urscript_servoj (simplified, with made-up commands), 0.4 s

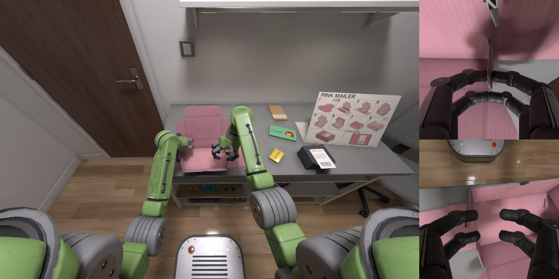R joints -11 -12 90 34 73 -147 -14, 489 -65 94, -7 21 -98, 2 98 21, 29, tips 18 -22 131, 18 23 131, -18 22 131, -18 -22 131. L joints -5 -22 64 71 30 -91 -60, 599 138 58, 59 -11 -80, 6 99 -8, 0, tips 18 9 129, 18 -6 130, -18 -5 130, -18 5 130. Torso joints 641. Base. Head 0 50. Camera 107 0 684, 64 0 -77, 0 -100 0
right: servoj([-0.1856, -0.2177, 1.5684, 0.5933, 1.2781, -2.5711, -0.2429])
right: rq_move(196)
right: set_thumb([0.018, -0.022, 0.131])
right: set_index([0.018, 0.023, 0.131])
right: set_middle([-0.018, 0.022, 0.131])
right: set_ring([-0.018, -0.022, 0.131])
left: servoj([-0.0904, -0.3805, 1.1250, 1.2321, 0.5274, -1.5968, -1.0388])
left: rq_move(255)
left: set_thumb([0.018, 0.009, 0.129])
left: set_index([0.018, -0.006, 0.130])
left: set_middle([-0.018, -0.005, 0.130])
left: set_ring([-0.018, 0.005, 0.130])
set_torso([0.641])
set_base([0.000, 0.000, 0.0000])
set_head([-0.0009, 0.8724])

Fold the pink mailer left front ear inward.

right: servoj([-0.1833, -0.2128, 1.5656, 0.5900, 1.2786, -2.5715, -0.2448])
right: rq_move(197)
right: set_thumb([0.018, -0.023, 0.131])
left: servoj([-0.0942, -0.3929, 1.1067, 1.2363, 0.5180, -1.5705, -1.0511])
left: set_thumb([0.018, -0.004, 0.123])
left: set_index([0.017, 0.017, 0.110])
left: set_middle([-0.018, 0.017, 0.113])
left: set_ring([-0.018, -0.017, 0.113])
set_base([0.000, 0.000, 0.0001])
